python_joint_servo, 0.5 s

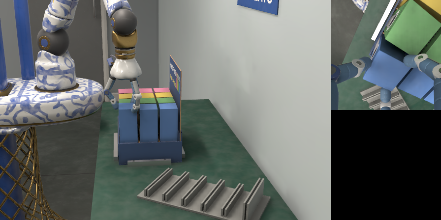R joints 31 22 -29 117 17 48 -66, 291 -312 186, 1 6 -100, 100 -6 1, 58, tips 0 -33 146, 34 19 146, -34 19 146. Torso joints 580. Base. Camera 195 -1552 569, 16 94 -31, 99 -17 0
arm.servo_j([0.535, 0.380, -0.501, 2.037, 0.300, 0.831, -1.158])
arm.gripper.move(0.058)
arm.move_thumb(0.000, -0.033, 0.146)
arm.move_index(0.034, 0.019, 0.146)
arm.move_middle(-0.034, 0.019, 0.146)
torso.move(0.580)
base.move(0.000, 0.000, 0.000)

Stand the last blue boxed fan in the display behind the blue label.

arm.servo_j([0.546, 0.397, -0.493, 2.035, 0.313, 0.816, -1.173])
arm.gripper.move(0.044)
arm.move_thumb(0.000, -0.032, 0.146)
arm.move_index(0.029, 0.018, 0.146)
arm.move_middle(-0.031, 0.018, 0.147)
